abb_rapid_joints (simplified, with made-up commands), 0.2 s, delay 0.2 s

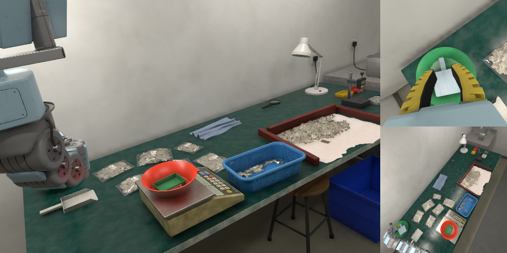R joints -52 26 -25 7 -23 -29 -151, 181 776 897, 16 39 -91, 93 -37 1, 37. Torso joints 159. Base. Camera 147 -759 1503, 44 81 -37, 84 -52 -13
MoveAbsJ [-52.2,25.8,-25.1,6.6,-22.6,-28.8,-151.3], v10, fine, tool0;
g_MoveTo 36.8;
Set_torso [159.2];
Set_base [0.0,0.0,0.0];

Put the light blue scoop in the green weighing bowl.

Stop;
